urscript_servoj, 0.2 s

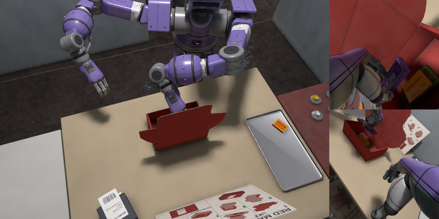R joints 71 105 -34 101 130 -66 -49, 413 -430 973, 0 0 -100, 69 72 0, 75, tips 15 2 124, 21 91 125, 4 91 125, -13 93 122. L joints 138 -8 -102 83 72 -113 97, 508 -52 927, -9 44 -90, -93 -36 -8, 33, tips 15 -19 124, 21 -69 126, 4 -67 125, -13 -61 122. Torso joints 317. Base. Camera 1065 -63 1889, -51 -6 -86, -9 100 -2
servoj([1.2417, 1.8409, -0.5899, 1.7632, 2.2675, -1.1572, -0.8563]) # right
rq_move(56) # right
set_thumb([0.015, 0.002, 0.124]) # right
set_index([0.021, 0.091, 0.125]) # right
set_middle([0.004, 0.091, 0.125]) # right
set_ring([-0.013, 0.093, 0.122]) # right
servoj([2.4097, -0.1391, -1.7860, 1.4428, 1.2641, -1.9696, 1.6910]) # left
rq_move(167) # left
set_thumb([0.015, -0.019, 0.124]) # left
set_index([0.021, -0.069, 0.126]) # left
set_middle([0.004, -0.067, 0.125]) # left
set_ring([-0.013, -0.061, 0.122]) # left
set_torso([0.317])
set_base([0.000, 0.000, 0.0000])

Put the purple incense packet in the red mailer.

servoj([1.2410, 1.8392, -0.6000, 1.7649, 2.2672, -1.1493, -0.8601]) # right
set_ring([-0.013, 0.092, 0.122]) # right
servoj([2.2580, -0.1768, -1.7789, 1.3698, 1.1181, -1.9797, 1.6840]) # left
rq_move(206) # left
set_thumb([0.017, -0.037, 0.120]) # left
set_index([0.020, -0.056, 0.123]) # left
set_middle([0.004, -0.063, 0.124]) # left
set_torso([0.320])
set_base([0.000, 0.000, 0.0001])
